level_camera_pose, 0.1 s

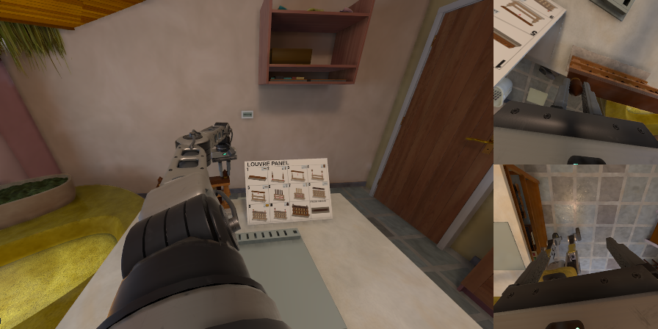R 336 176 -209, 0 100 0, 32 0 -95, 110. L -104 369 696, 1 100 0, -95 1 -32, 23. Base. Head 71 25. Camera 587, 0 42 91, 100 0 0
R584544198500600500532500405110 L474592424501600500405501468023 B500500500 E500500

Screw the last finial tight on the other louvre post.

L474593424501600500405501470017
